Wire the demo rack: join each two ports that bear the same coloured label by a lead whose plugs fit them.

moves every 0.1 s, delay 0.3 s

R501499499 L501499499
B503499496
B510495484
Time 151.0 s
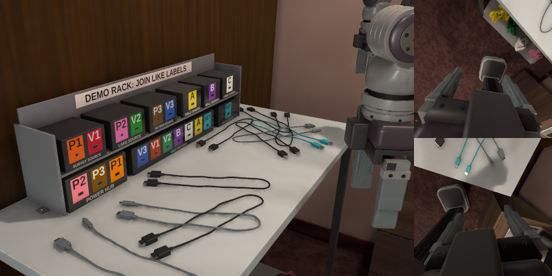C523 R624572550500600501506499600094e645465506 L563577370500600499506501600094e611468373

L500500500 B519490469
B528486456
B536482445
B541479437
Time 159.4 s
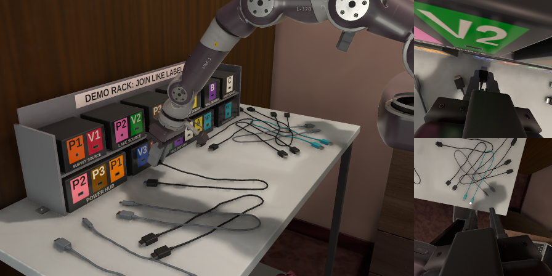C523 R606553560471596506519500598030e647453510 L470616486465591522552500585019e534513453

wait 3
L497497499
L493496499
L493499500
L495501501
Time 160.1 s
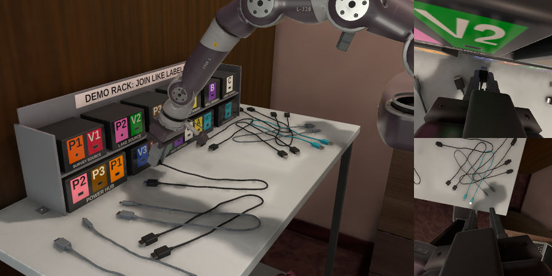C523 R606553560471596506519500598030e647453510 L470616486464591522553500585019e534513453

L495501502501500501500
L495501503
L494500504
L493499505
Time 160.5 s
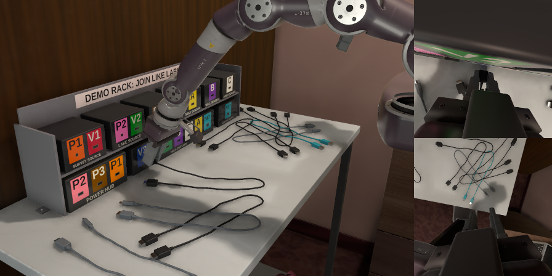C523 R606553560471596506519500598030e647453510 L467616486464591522553500585019e533515452

L490498506501500502500
L488498507
L490498506
L492498505
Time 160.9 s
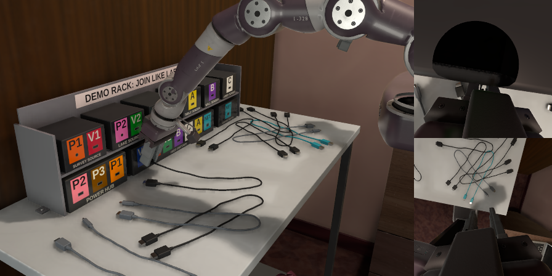C523 R607553560471596506519500598030e647453510 L464616487465591522553500585019e532518453

L497498502501500502500
L502498499500500501500
L503498498
hold
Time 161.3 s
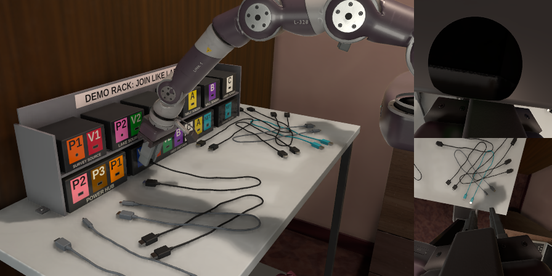C523 R607553560471596506519500598030e647453510 L464616488465591522553500585019e532520453

hold
hold
L501498499
hold
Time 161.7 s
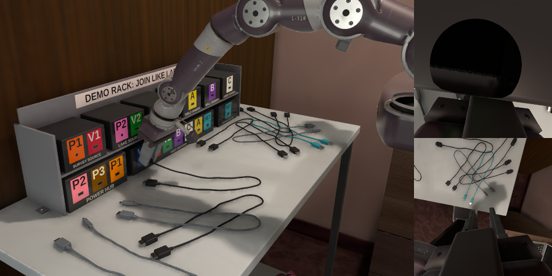C523 R606553561471596506519500598030e647453510 L464616488464591522553500585019e532517453

hold
hold
L501499499
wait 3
L501499499500500500513
hold
hold
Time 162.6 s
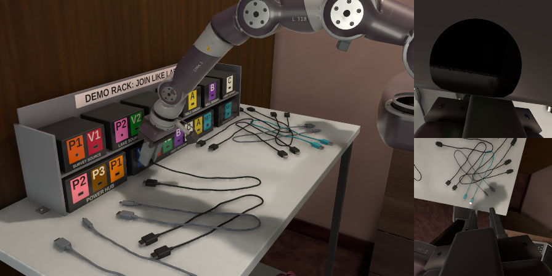C523 R606553560471596506519500598030e647453510 L464616488464591522553500585019e532518453

hold
hold
L505493497
L511484493
L523479490500499500500
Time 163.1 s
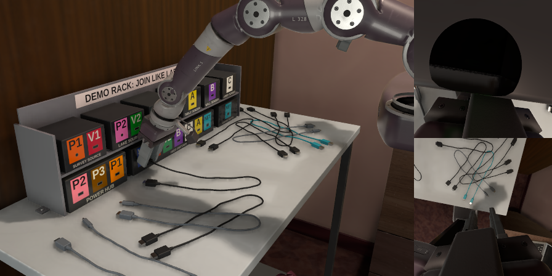C523 R606553560471596506519500598030e647453510 L464616487464591522553500585032e532518453

L538480488499498499490
L540486496499498498500
L531494509499498497500
L523499517
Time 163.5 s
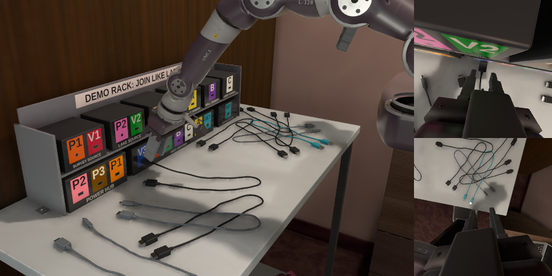C523 R606553560471596506519500598030e647453510 L469611485464590522552500585032e535509452

L521500519499498498500
L525499526498497498500
L533499536498497497500
L537499542499497497500
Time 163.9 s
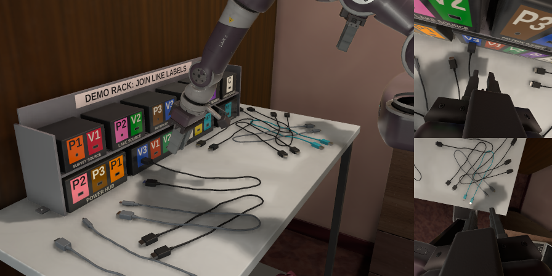C523 R606553560471596506519500598030e647453510 L484608489466592520549500587022e540500455

L537499544499496497500
L537501544498496496500
L537501543499496496500
L536502543499496497500
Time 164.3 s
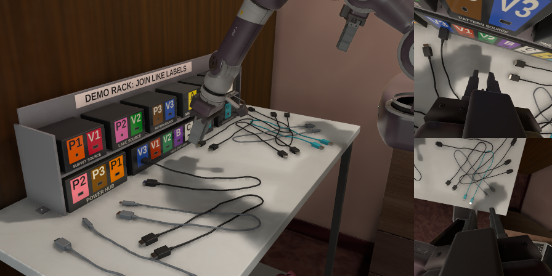C523 R606553560471596506519500598030e647453510 L498607506468593516545500589022e548500466

L536505543499497497500
L534509539500497496500
L529512532500496496500
L521512524500497497500
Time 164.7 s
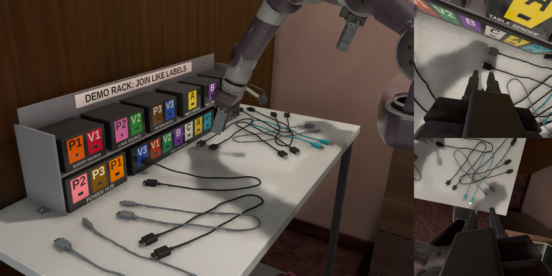C523 R606553560471596506519500598030e647453510 L513609526472595511539501592022e558504478

L513510515500498497500
L507506508
L504503503
L502500500500500500500
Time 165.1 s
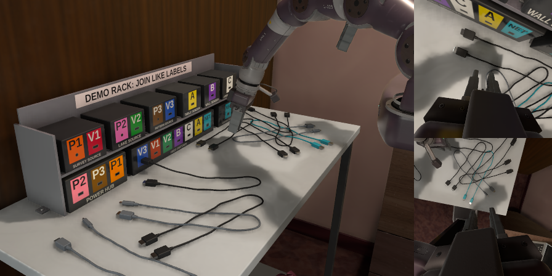C523 R606553561471596506519500598030e647453510 L524613539476597509535500594022e565514487

hold
L500499499
hold
hold
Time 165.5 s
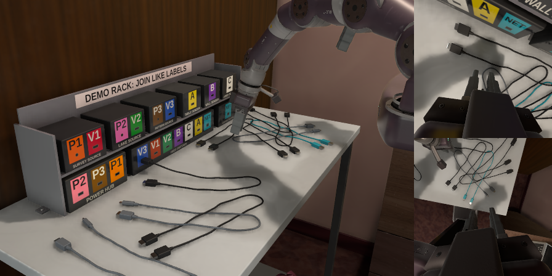C523 R606553560471596506519500598030e647453510 L526615541477597508534500594022e566517488

hold
hold
L499499498
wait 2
L501499499500499500500
L501503499501494500500
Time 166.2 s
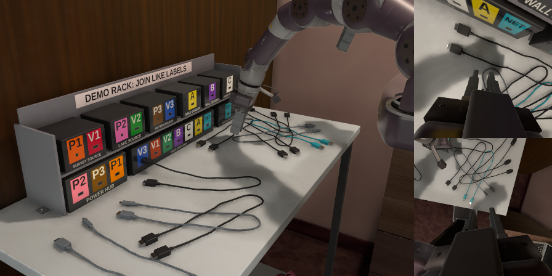C523 R606553560471596506519500598030e647453510 L526615541477597508534500594022e566517488

L501506499501489500500
L501508499500486500500
L501509498500487500500
L501510498500492500500
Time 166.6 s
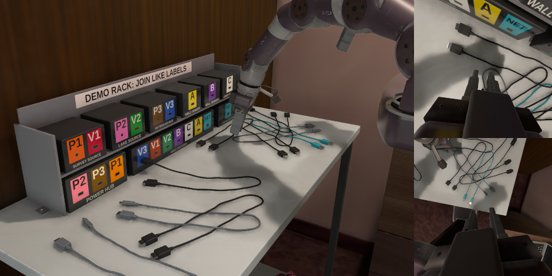C523 R606553560471596506519500598030e647453510 L525616541477597508532500595022e566518488

L500510499
L500509499
L500507499
hold
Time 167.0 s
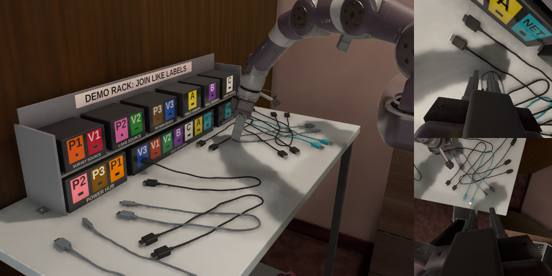C523 R606553561471596506519500598030e647453510 L526620541476597503513500599022e566524490

hold
L501500498500500500478
hold
hold
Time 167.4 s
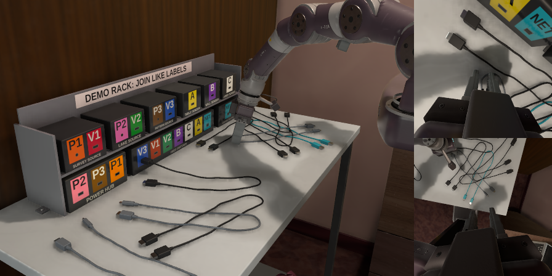C523 R606553560471596506519500598030e647453510 L526624541476597503513500599022e566527490

hold
hold
L500500499
hold
hold
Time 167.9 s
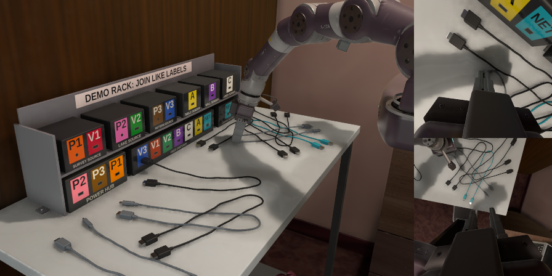C523 R606553560471596506519500598030e647453510 L526624541476597503513500599003e566527490

L499494497
L496488492
L489480480
L483476468
L481477461500499500500
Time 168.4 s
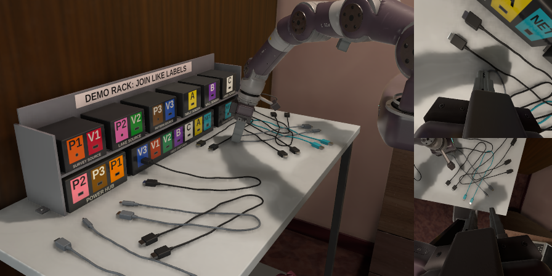C523 R606554561471596506519500598030e647453510 L525622541476597503513500599003e566526490

L481480458
L481483457499499500500
L482485456499498500500
L483487455
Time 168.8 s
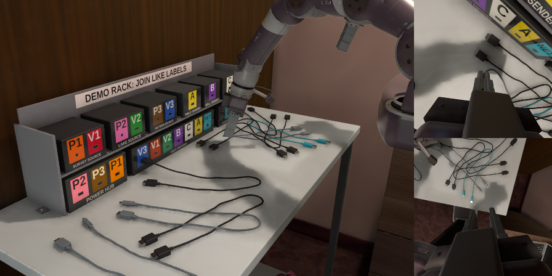C523 R606553560471596506519500598030e647453510 L518613527476597504512499599003e562512483

L484488454
L485488454500498500500
L485489453
L485490454499499500500
